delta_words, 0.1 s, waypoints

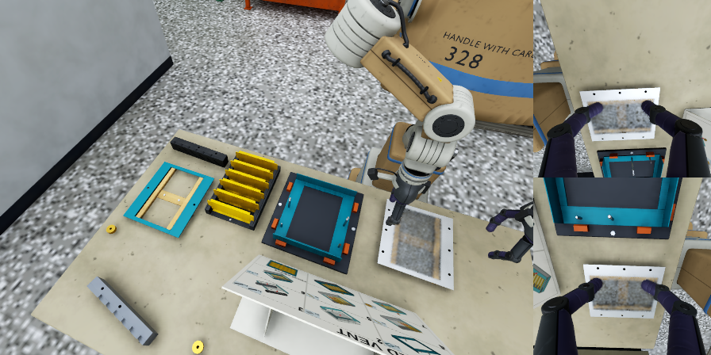R 318 606 316, 7 100 -3, 37 0 93, 55, tips 0 -36 146, 0 35 146. L 535 603 230, -8 100 3, -37 0 -93, 54, tips 0 36 146, 0 -35 146. Base. Camera 740, 0 82 57, 100 1 0

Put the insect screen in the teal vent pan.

R down 28 tipright 1 open 1t500500500i500500500 L down 28 tipaway 0 open 1t500500500i500500500 B500501500
